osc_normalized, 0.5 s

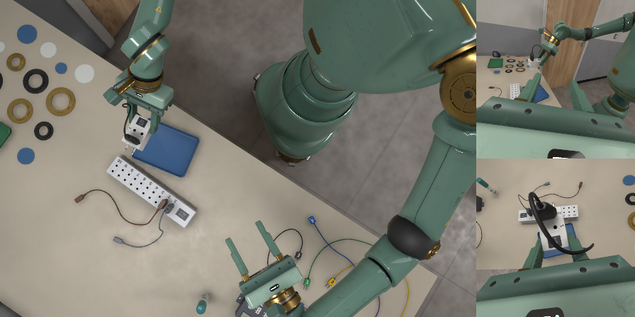R 581 30 225, 42 41 -81, 69 -73 -2, 44. L 450 340 331, 14 -98 -12, -99 -14 -6, 56. Camera 432 246 994, -3 -8 -100, -93 36 0

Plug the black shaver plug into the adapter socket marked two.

[-0.047, 0.040, -0.659, -0.060, 0.042, -0.164, 0.37, 0.000, 0.000, 0.000, 0.000, 0.000, 0.000, -0.01]
